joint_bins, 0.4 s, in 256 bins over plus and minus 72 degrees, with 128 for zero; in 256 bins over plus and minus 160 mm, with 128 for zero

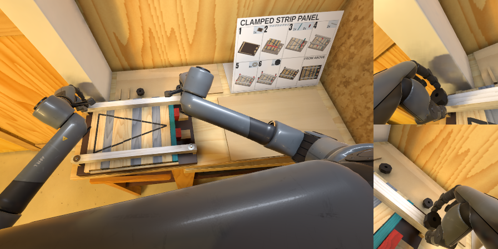R joints 18 33 -48 111 3 -76 61, 533 -101 98, 1 0 -100, 100 -4 1, 21, tips 16 21 123, 26 74 125, 6 44 65, -13 41 58. L joints 3 47 -29 108 -2 -56 69, 572 304 101, 22 1 -98, -93 -31 -21, 21, tips 17 -21 123, 26 -73 125, 6 -44 67, -13 -40 59. Torso joints 834. Base. Head -12 63. Camera 111 -14 679, 44 -9 -89, -21 -98 0

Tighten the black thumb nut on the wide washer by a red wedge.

139 152 125 130 181 164 67 47 129 131 128 128 124 128 128 128 137 128 127 135 147 93 127 104 99 67 170 45 128 127 128 128 131 128 128 128 134 128 129 135 128 128 128 128 128 128
